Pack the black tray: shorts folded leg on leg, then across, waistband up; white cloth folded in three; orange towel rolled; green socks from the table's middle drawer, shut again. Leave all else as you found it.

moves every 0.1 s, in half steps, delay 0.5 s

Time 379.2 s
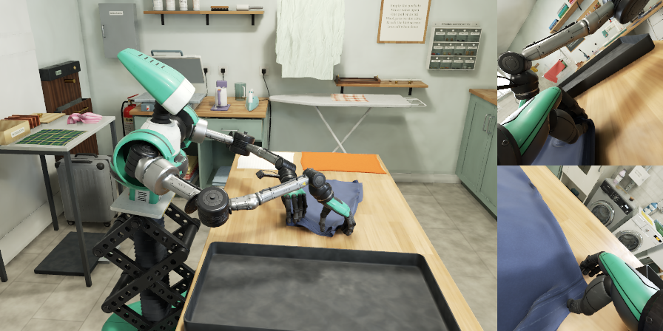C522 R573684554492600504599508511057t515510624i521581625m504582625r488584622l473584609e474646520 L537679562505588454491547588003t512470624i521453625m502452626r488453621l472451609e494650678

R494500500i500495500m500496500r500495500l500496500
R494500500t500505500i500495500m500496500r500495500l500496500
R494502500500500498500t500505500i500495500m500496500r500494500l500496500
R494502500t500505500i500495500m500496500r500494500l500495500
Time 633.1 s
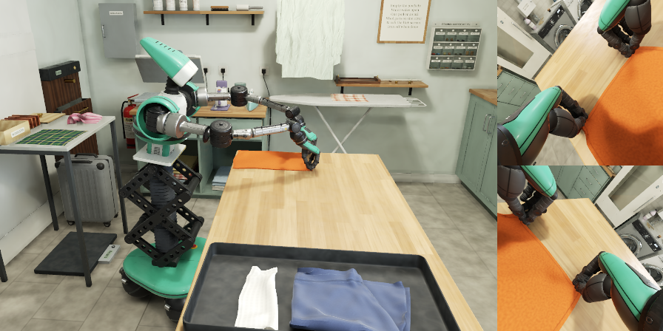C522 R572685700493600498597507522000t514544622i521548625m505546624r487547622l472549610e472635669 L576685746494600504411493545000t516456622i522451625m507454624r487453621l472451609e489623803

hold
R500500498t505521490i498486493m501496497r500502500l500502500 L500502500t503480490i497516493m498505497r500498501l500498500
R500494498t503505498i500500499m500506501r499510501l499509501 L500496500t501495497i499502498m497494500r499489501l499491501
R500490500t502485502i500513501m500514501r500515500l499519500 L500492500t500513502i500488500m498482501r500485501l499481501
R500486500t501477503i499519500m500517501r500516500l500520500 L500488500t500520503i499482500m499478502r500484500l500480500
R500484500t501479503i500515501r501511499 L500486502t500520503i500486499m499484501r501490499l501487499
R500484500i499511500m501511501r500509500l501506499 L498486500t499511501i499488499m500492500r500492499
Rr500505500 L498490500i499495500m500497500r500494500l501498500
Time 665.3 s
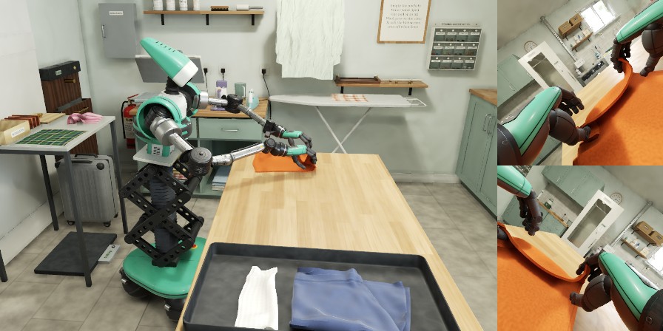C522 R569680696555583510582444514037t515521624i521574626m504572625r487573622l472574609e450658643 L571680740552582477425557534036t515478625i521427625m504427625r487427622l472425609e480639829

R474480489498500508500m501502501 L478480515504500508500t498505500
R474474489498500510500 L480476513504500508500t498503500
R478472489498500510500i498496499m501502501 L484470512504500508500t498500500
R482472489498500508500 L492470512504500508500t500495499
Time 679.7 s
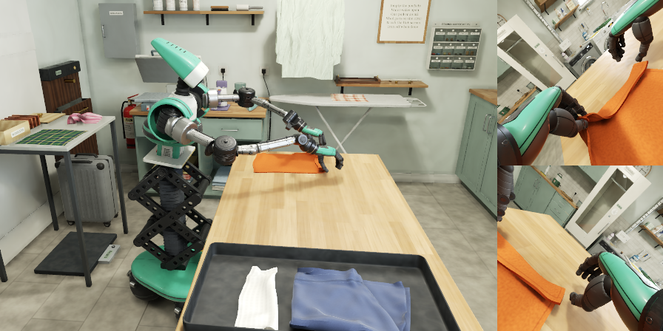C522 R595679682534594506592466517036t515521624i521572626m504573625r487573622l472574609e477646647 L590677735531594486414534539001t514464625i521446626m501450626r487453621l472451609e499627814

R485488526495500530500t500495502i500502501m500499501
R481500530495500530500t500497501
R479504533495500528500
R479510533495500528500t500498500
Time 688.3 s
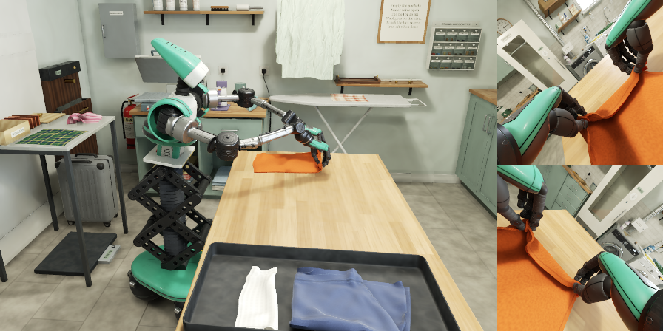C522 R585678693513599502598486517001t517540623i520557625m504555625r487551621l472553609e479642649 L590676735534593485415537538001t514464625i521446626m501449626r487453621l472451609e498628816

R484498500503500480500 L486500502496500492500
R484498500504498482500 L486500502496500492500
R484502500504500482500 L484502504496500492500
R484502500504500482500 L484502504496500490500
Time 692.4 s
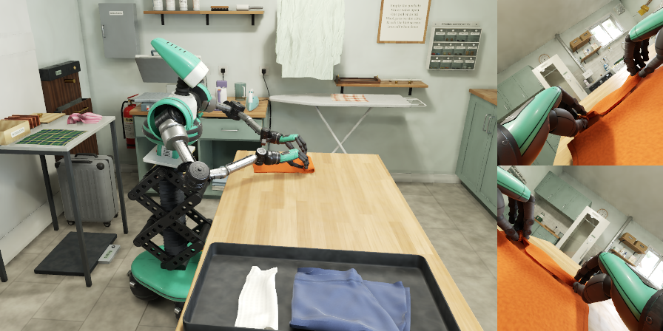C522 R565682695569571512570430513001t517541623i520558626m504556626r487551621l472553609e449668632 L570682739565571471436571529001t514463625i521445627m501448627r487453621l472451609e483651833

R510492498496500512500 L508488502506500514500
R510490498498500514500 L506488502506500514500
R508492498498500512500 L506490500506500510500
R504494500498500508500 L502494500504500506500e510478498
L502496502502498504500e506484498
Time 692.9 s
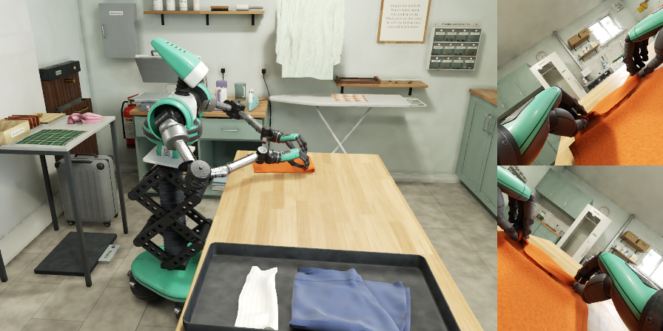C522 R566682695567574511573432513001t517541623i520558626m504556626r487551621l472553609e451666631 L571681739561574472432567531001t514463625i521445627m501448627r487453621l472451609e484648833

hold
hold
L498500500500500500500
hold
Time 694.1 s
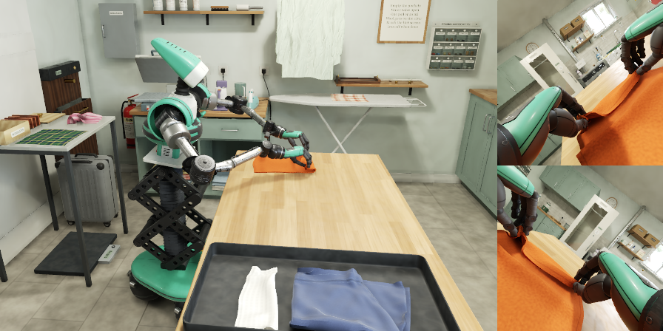C522 R568680694559580510579440514001t517541623i520557626m504556626r487551621l472553609e455661631 L572679739554581476426559533008t515463624i520439627m503441626r486441623l469438611e487642832

hold
hold
hold
hold
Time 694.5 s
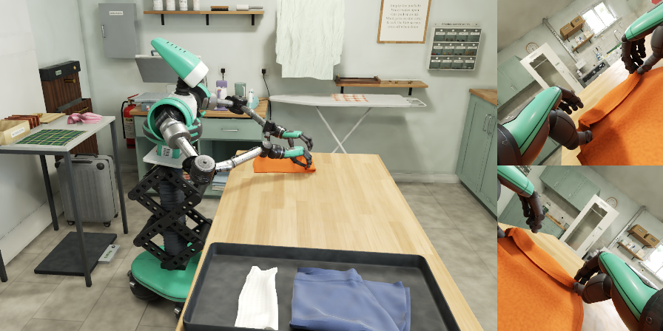C522 R568680694559580510579440514001t517541623i520557626m504556626r487551621l472553609e455661631 L572679739554581476426559533051t515487624i521421625m504420625r488421622l472419609e487642832

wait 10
L500482500t500505500i500494500m500495500r500494500l500495500
L500468500t500507500i500492500m500493500r500492500l501495501
L502466500502500506500
L502480498504500514500t500504500
L504488496506500518500l500498499
L506496494509500522500
L508496492509500524500
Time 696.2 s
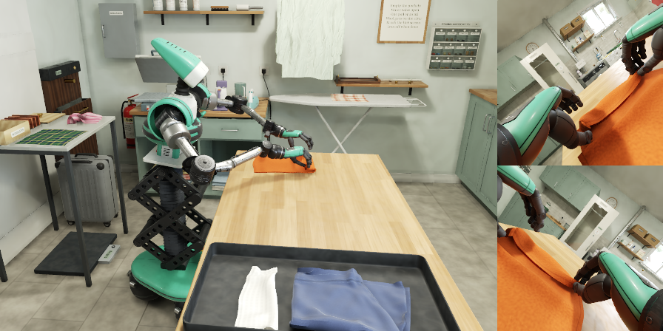C522 R568680694559580510579440514001t517541623i520557626m504556626r487551621l472553609e455661631 L572677739554581476426559533055t515488624i521418625m504418625r488418622l472415609e487641833

L510496490509498524500l500499500
L510498488509498524500
L510498486509500524500
L512498484509500524500e521470463
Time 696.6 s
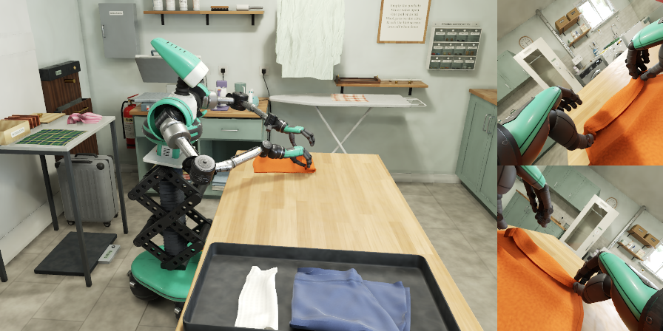C522 R568680694559580510579440514001t517541623i520557626m504556626r487551621l472553609e455661631 L572674738544587479420548535065t515493624i521413625m504414625r488413622l473412609e489635831

L512498484509498524500
L514496484507498524500
L512498484507500524500
L514498484509500522500
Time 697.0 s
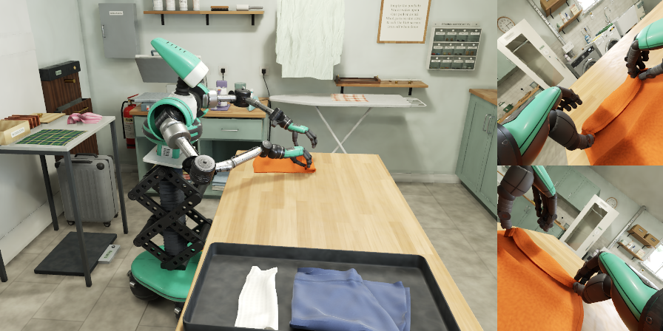C522 R568680694559580510579440514001t517541623i520557626m504556626r487551621l472553609e455661631 L574674736529595485413532537065t515493624i521413625m504414625r488413622l473410609e494629825

L514500484509500522500
L514500484509498524500
L514504486509498524500
L514516488507500522500
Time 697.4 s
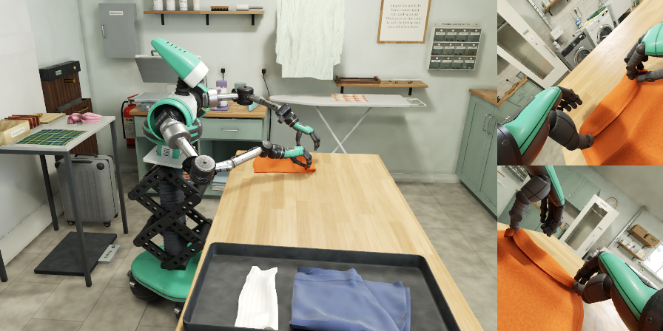C522 R568680694559580510579440514001t517541623i520557626m504556626r487551621l472553609e455661631 L575674733514598489409517537065t515493624i521413625m504414625r488413622l473411609e497626819

L514530488504500518500
L510536492502500514500
L508532494502500510500
L504520498
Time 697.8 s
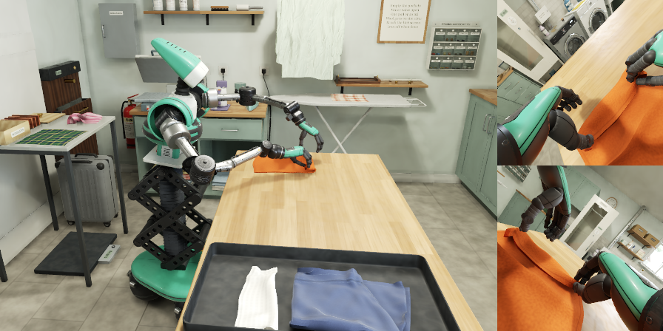C522 R568680694559580510579440514001t517541623i520557626m504556626r487551621l472553609e455661631 L578674730495600496407497537065t515493624i521413625m504414625r488413622l473411609e501624805

hold
hold
hold
L496504502t500494500i500506500m500505500r500505500l500505500
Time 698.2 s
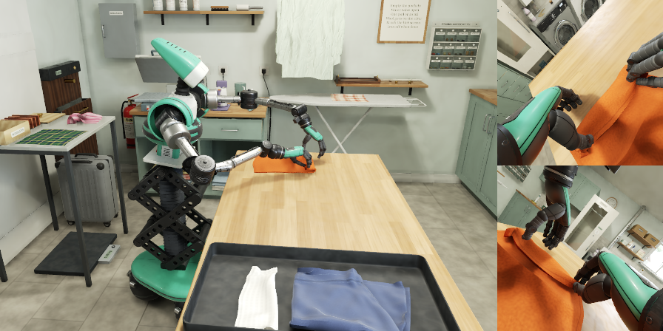C522 R568680694559580510579440514001t517541623i520557626m504556626r487551621l472553609e455661631 L580681728484599498408486538065t515493624i521413625m504414625r488413622l473411609e502627795

L494510502
L492510504i500506500m500505500r500505500l500505500
L492504504500500498500t500496500i500505500m500505500r500505500l500504500
L490500504t500496500i500505500m500505500r500505500l500505500
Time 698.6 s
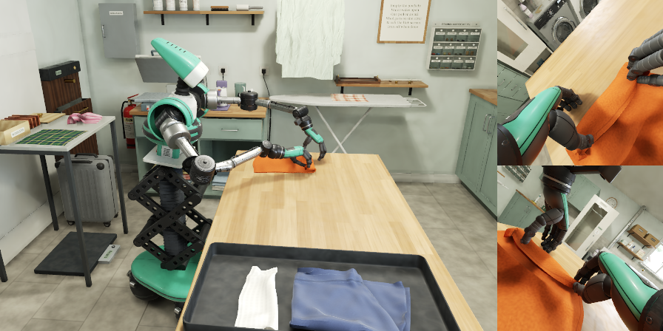C522 R568680694559580510579440514001t517541623i520557626m504556626r487551621l472553609e455661631 L580681728484599499408485538065t515493624i521413625m504414625r488413622l473411609e502628795

L490498502500500496500t500496500i500505500m500505500r500505500l500505500
L492498502t500496500i500505500m500505500r500505500l500505500
L492500502498500496500t500496500i500505500m500505500r500505500l500505500e498492518
L492498502498500490500t500496500i500504500m500505500r500505500l500505500
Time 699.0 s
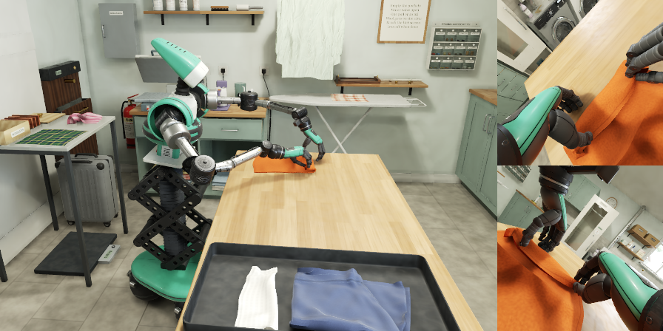C522 R568680694559580510579440514001t517541623i520557626m504556626r487551621l472553609e455661631 L579683729484599499408486538052t515487624i521420625m504420625r488419622l473417609e502628797

L492496504498500482500t500496500i500504500m500505500r500506500l500505500
L490496504497502478500t500496500i500504500m500505500r500506500l500505500
L488498504497502478500t500496500i500504500m500505500r500506500l500505500
L488496502495502480500t500496500i500504500m500505500r500506500l500505500
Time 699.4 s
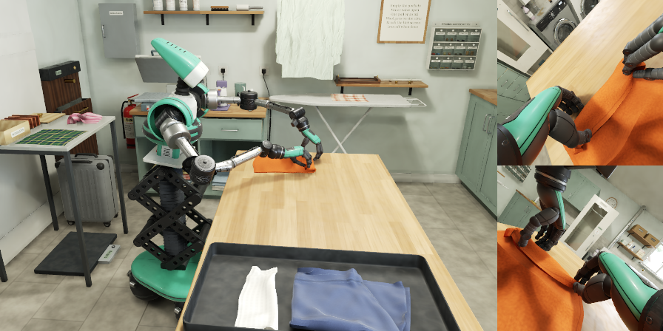C522 R568680694559580510579440514001t517541623i520557626m504556626r487551621l472553609e455661631 L577683729487599498408488538041t515483624i521427625m504426625r488425622l473424609e502628800

L490496502495502480500t500496500i500504500m500505500r500506500l500505500
L492498502496502482500t500496500i500504500m500505500r500506500l500505500
L492498502496502484500t500495500i500505500m500505500r500506500l500505500
L494498504496500486500t500495500i500505500m500505500r500506500l500505500
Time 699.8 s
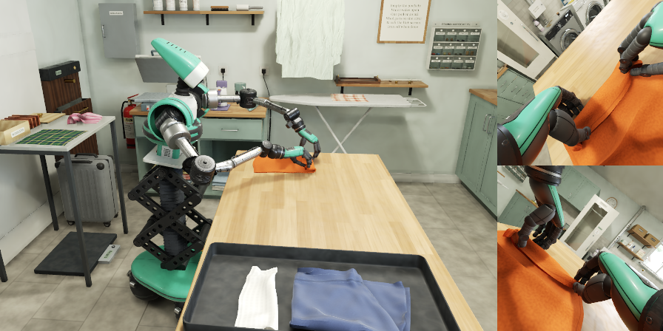C522 R568680694559580510579440514001t517541623i520557626m504556626r487551621l472553609e455661631 L576683730501600497408502538031t515478624i521432625m504432625r488433622l473430609e501627808

L494498502496502488500t500495500i500505500m500505500r500506500l500505500
L494498502494502488500t499495500i500505500m500505500r500506500l500505500
L494498502494502486500t499495500i500505500m500505500r500506500l500505500
L494498504494500486500t500495500i500505500m500506500r500506499l500505500
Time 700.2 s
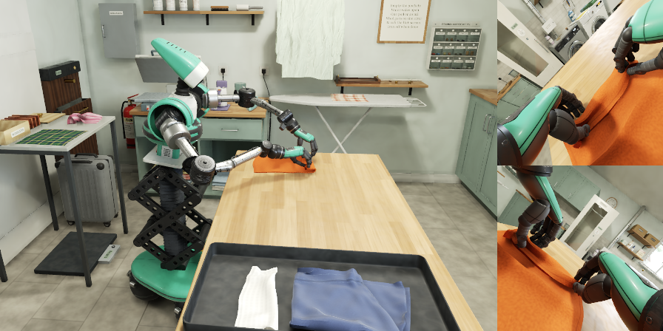C522 R568680694559580510579440514001t517541623i520557626m504556626r487551621l472553609e455661631 L575682730512599494409513539022t515474624i521436625m504438625r488439622l472436609e499627812

L494498502496500488500t500495500i500505500m500506500r500506499l500505500e492504514
L496498502498500492500t500494500i500506500m500506500l500506500
Lt500493500i500507499m500507499r500502500l500505500
Li500508498
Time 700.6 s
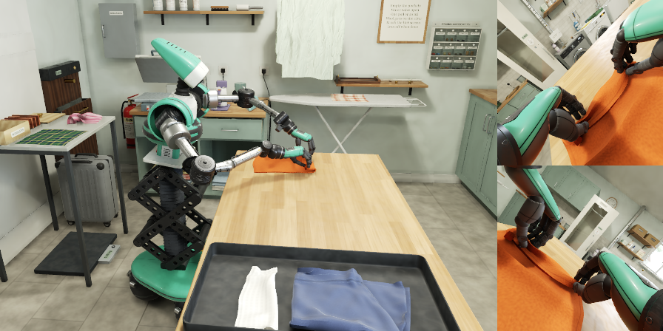C522 R568680694559580510579440514001t517541623i520557626m504556626r487551621l472553609e455661631 L574682731522597490411525539009t515467624i521443626m504445626r488448622l472443609e497629818

Lt501488497i499508498m501506497
Lt501481494i499512496m501508496
Lt502475491i498514495m501510495
hold
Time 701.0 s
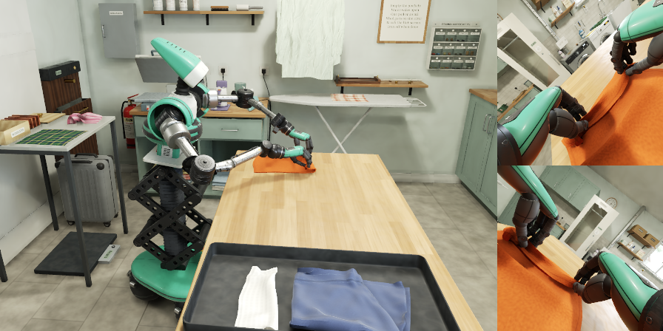C522 R568680694559580510579440514001t517541623i520557626m504556626r487551621l472553609e455661631 L573681731528595488413531539004t515466626i521446627m504448627r488453621l472449610e496630819

hold
hold
R500496500 L498496500498500496500
R500492500500500498500 L498492500496500490500
R500488498500500496500 L498488502494500486500
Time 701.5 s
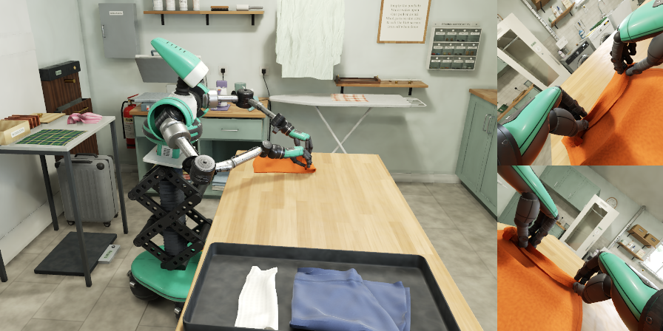C522 R568680694559580510579440514001t517541623i520557626m504556626r487551621l472553609e455661631 L573681731528595488413531539002t515466626i521448626m503449628r488453621l472451609e496630820

R498486498502500496500 L496486504492500484500
R498484498502500496500 L496484504492500482500
R498484500 L496482504492500482500
R500484500500500496500 L496484504492500482500
R500484498500500496500 L496484504492500482500
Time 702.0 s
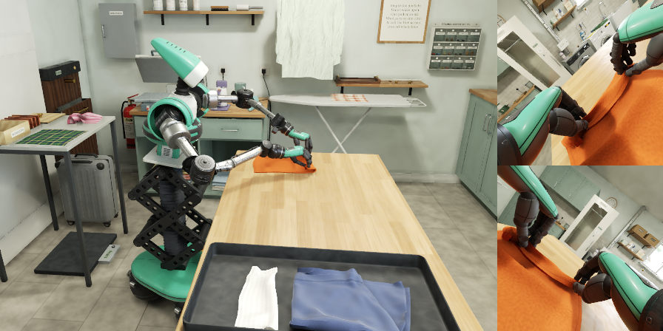C522 R568679694560579510578439514001t517541623i520557626m504556626r487551621l472553609e455661631 L573680731532594486414535538002t514465626i520448626m502449628r488453621l472451609e495631821

R498486498500500496500 L496484502492500482500
R498486498500500496500 L496484502492500482500e490514512
R498486498502500496500 L496484504491500480500e490514512
R500484498502500496500 L496486504494500482500
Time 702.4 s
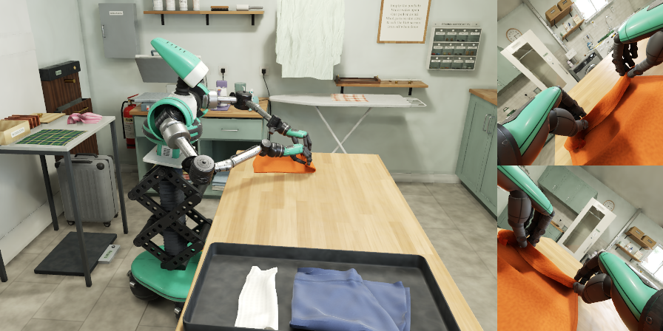C522 R567676694562578511577437513001t517541623i520557626m504556626r487551621l472553609e455661630 L573677731543588481419547536002t514465626i520448626m502449628r488453621l472451609e493635825

R500486498500500496500 L496488502494500486500
R500490498 L498490502496500490500
L500494502498500494500
hold
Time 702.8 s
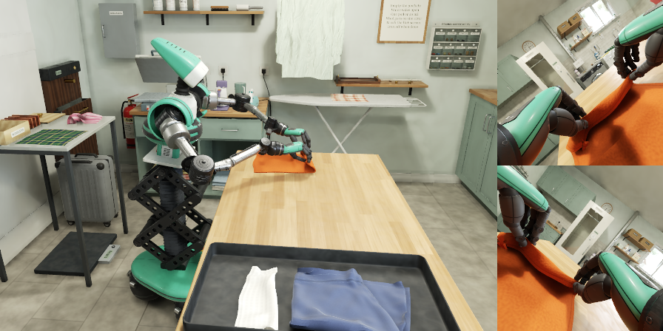C522 R567673694564576511575435513001t517541623i520558626m504556626r487551621l472553609e454661630 L573673732554581476426559533002t514465626i520447626m502449628r488453621l472451609e491638828

hold
hold
R500506500 L498506502
R498512500 L498514502
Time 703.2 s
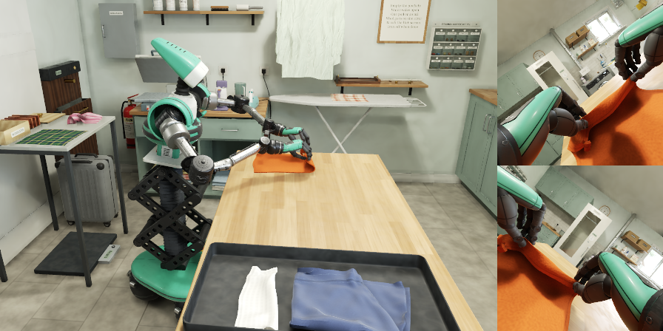C522 R567671694566575511573433513001t517541623i520558626m504556626r487551621l472553609e454661630 L572671732560575473431566531002t514465626i520447626m502449628r488453621l472451609e490640829

R498520500 L498520502
R496522500 L498520500
R496522500 L496522500
R494520500 L494522502
R490518500 L490518502
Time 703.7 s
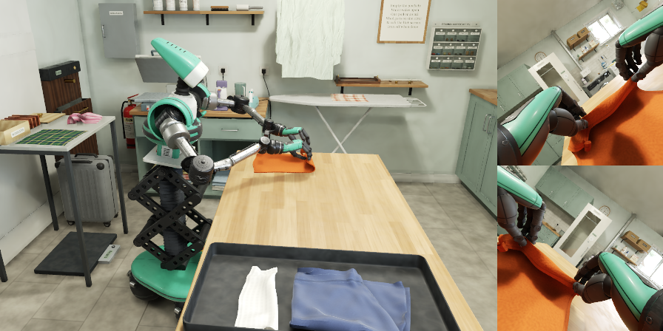C522 R567672694566575511573433513001t517541623i520558626m504556626r487551621l472553609e454661630 L572672732561574473432567530002t514465626i520447626m502449628r488453621l472451609e489641829

R486518502 L486516502
R482514502 L480514503
R478510503e486502492 L476512503
R476508501e486500490 L476508505
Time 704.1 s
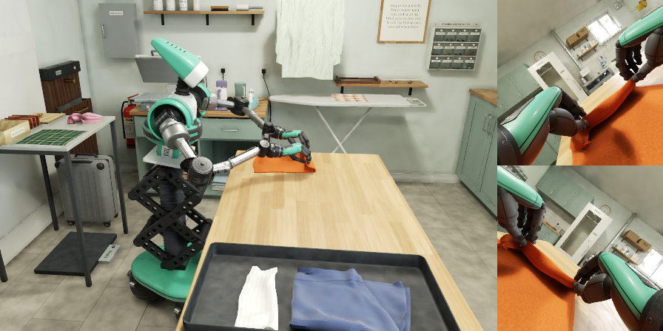C522 R567676694566575511573433513001t517541623i520558626m504556626r487551621l472553609e452664630 L572676732561574473432567530001t514465626i520447626m502449628r488453621l472451609e489644828

R476504503e486502490 L478506505
R476504503e484504492 L476504503
R476502503e486502492 L476502503
R480500501e488500492 L480500503
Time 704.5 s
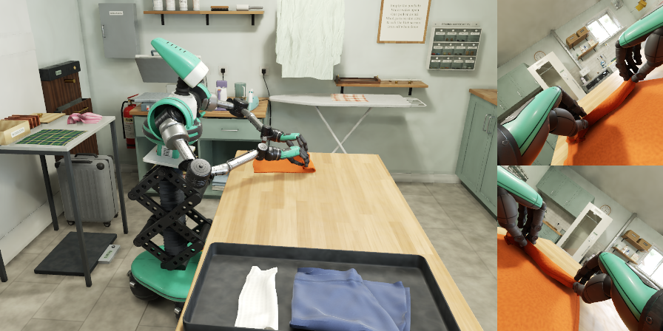C522 R564680694566575511573433513001t517541623i520558626m504556626r487551621l472553609e449665630 L569680732561574473432567531001t514465626i520447626m502449628r488453621l472451609e487646830

R486502500e492500494 L484502502
R492500500
hold
R500500500
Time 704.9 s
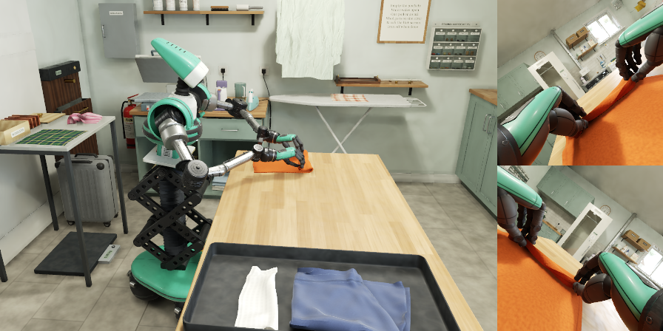C522 R560681695566575511573433513001t517541623i520558626m504556626r487551621l472553609e447666629 L565681733561574473432567531001t514465626i520447626m502449628r488453621l472451609e486646831

hold
hold
R496496500498500508500t500511496i500492497m500496498r500501501l500501500 L498496502502502508500t503479493i500512496m502507496r500498500l500498500
R494494500498498516500t499500499i501500499m500503499r500509501l499508501 L494494502506502516500t502492496i501500499m501497497r499489501l499492501
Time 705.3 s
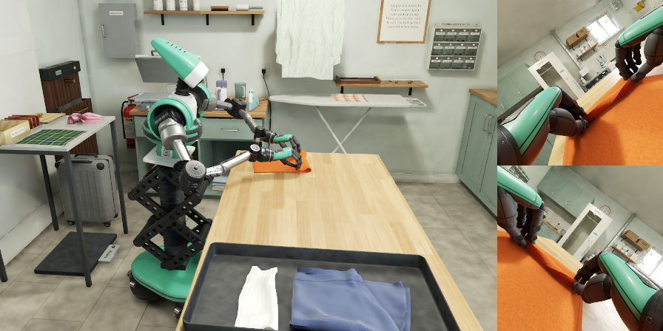C522 R557681695566574511573433513001t517541623i520558626m504556626r487551621l472553609e445666627 L561681733561574473432567531001t514465626i520447626m502449628r488453621l472451609e485647832

R494492498497498522500t498488501i501509499m500511499r500514501l499513501 L494494502509502520500t501506498i501488499m501491497r500485501l499482501
R494496498497498522500t498483502i500511500m501512500r500518500l500513500 L494496502510502520500t501511499i500485499m501484498r500483500l501480500e512462500
R494494500495498522500t498484501i500511500m500510500r500511499l499511499 L494496502511504522500t500513500i500483498m501484499r501490499l501486499
R492496500495496524500t500492500i500505500l501507499 L492494502511504522500t500508500i500490499m501490500r500491499l501494499
R492496500495496524500t500498500i500501500 L492496504511504522500t500502500i500497500m500497500r500495500l500498499
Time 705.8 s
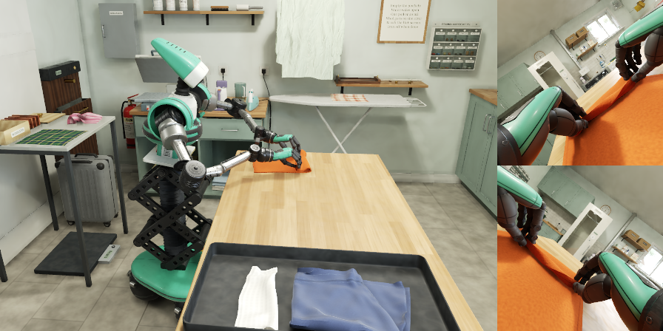C522 R556681695563577511575436514001t517541623i520558626m504556626r487552622l472553609e447664627 L561681733558577473430564532002t514465626i520447626m503448628r488452621l472450609e486645833

R492498500495496526500l501502500 L494496504513504522500
R494496500495496524500 L494498502513502524500
R494496498495496524500 L494498502511502524500i500501500
R494498500497498524500 L494498502511502522500
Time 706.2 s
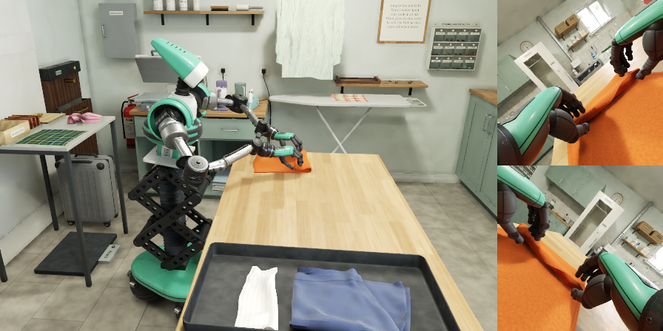C522 R554680695550586509584449517029t515525624i521569625m504569625r487569622l471569609e451658625 L559681734546586478422551537029t515475624i521431625m504432625r488435621l472430610e488638833

R494500500497498522500 L494498502511502520500
R496500500495498520500 L496500502510502518500
R496500498495498520500 L496502502511502520500
R496500500495500520500e522482509 L496502502511502520500
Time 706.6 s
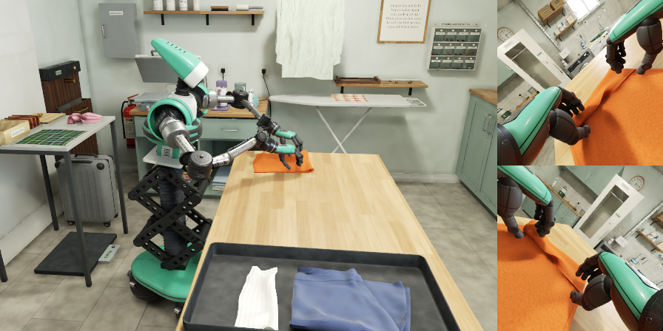C522 R553680695536593508591463520030t515524624i521569625m504570625r487569621l472572609e454654625 L558680735534593483417537542030t515476624i521430625m504430625r487430622l472429609e489633832

R496500498495500520500 L496500502510502518500
L496500500
L498500500502500504500
R498498500 Lm501500501
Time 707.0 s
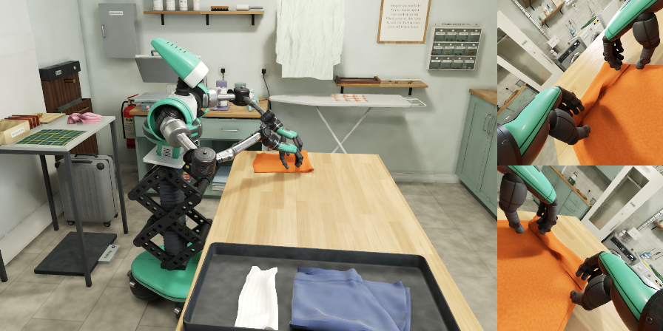C522 R551681694520598505595480523030t515524624i521569625m504570625r487569621l472572609e459651627 L556681736518598491413520545030t515476624i521431625m504430625r487430622l472428609e492628828

hold
hold
hold
R504488500500500502500t500497500i500503500m500503500r500503500l500503500 L504488500500500502500t500503500i500497500m500497500r500497500l501497500
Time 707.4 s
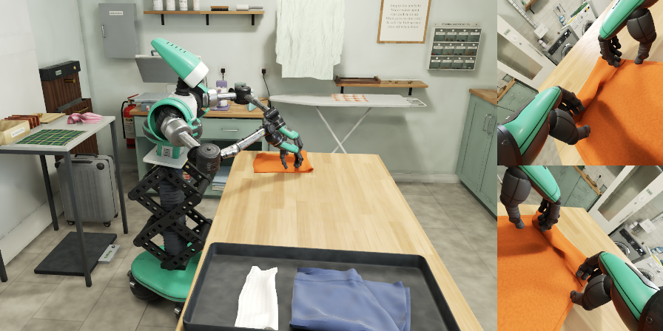C522 R550681694509600502597491524030t515524624i521569625m504570625r487569621l472572609e462648629 L555681736508600496412509547030t515476624i521431625m504431625r487430622l472428609e493626826

R508476500t500491500i500509500m500508500r500509500l500508500 L506476500t500508500i500492500m500490500r500492500l501492500e502482496
R516468502500500504500i500508500l500508500 L512470500502500504500t500508500i500492500m500489500r500492500
R522474501500500506500 L518474500502500506500m499494500l500495500
R534484503500500508500 L528484497500500508500
R544494501502500510500 L536494497500500510500m500501500
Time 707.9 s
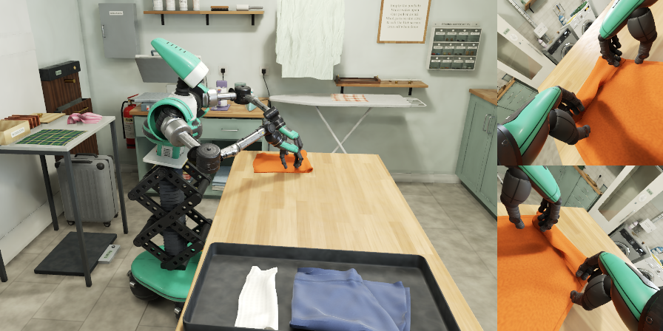C522 R550681694509600502597491524030t515524624i521569625m504570625r487569621l472572609e462648629 L555681736508600496412509547030t515476624i521431625m505431625r487430622l472428609e493626826

R554498501502500512500 L542500495500500512500l500499500
R560498498504500512500 L546500495500500512500
R560498500504500510500 L546500495498500512500
R554498501502500510500 L544498497498500512500
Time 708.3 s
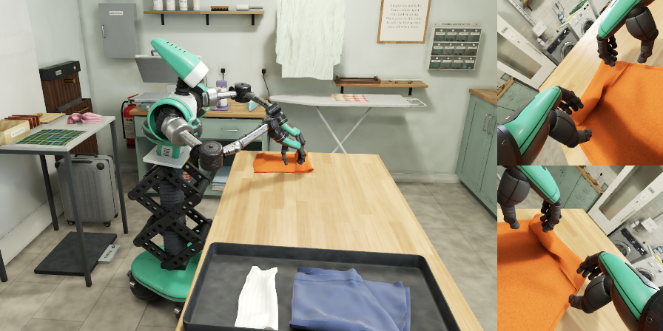C522 R552676694506600502597494524046t515516624i521577625m504577625r487578621l472580609e465646631 L557676736505600497412506547046t515483624i521423625m504421626r487422622l473421609e494623825

R544498499502500510500 L538498497500498512500
R536500497502502510500 L530504497500498510500
R526518497502502510500 L520518495500500510500
R518532498500500508500 L514532498500500508500
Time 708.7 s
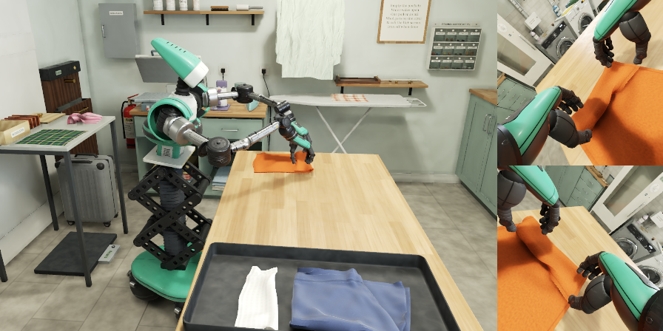C522 R564675694496600504597502524047t515516624i521578625m504578625r487578621l472580609e474643641 L566675735496600497412498547047t515484624i521423625m504422626r487422622l473420609e498624816

R510538500500500506500 L508536500502500506500
R506530500500500504500 L504530500502500504500
R502516500 L500516500
hold
